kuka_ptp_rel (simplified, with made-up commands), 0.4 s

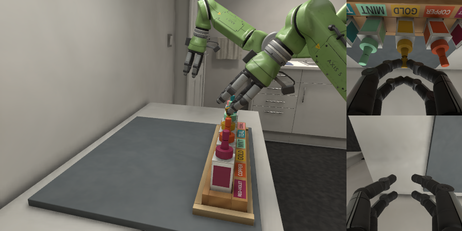R joints 21 11 62 48 129 135 19, 589 -396 207, 23 -9 -97, 3 100 -8, 27, tips 19 -22 147, 18 22 146, -18 22 146, -18 -21 146. L joints -41 -29 43 120 111 125 75, 420 35 193, 63 -1 -78, 2 100 0, 6, tips 18 11 146, 18 -11 146, -18 -7 144, -18 6 144. Torso joints 761. Base. Camera 403 651 355, 23 -92 -31, -97 -25 2

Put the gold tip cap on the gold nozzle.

R: PTP_REL {A1 0.02, A2 -0.12, A3 0.11, A4 0.06, A5 -0.03, A6 0.06, A7 -0.05}
R: GRIP(27.7)
L: PTP_REL {A1 0.04, A2 0.13, A3 0.30, A4 -0.52, A5 -0.28, A6 0.52, A7 -0.41}
L: GRIP(0.0)
L: SET_thumb({thumb_x -0.3, thumb_y 2.6, thumb_z 2.6})
L: SET_index({index_x -1.0, index_y -4.6, index_z 2.5})
L: SET_middle({middle_x 0.0, middle_y -4.2, middle_z 3.1})
L: SET_ring({ring_x 0.0, ring_y 4.2, ring_z 3.1})
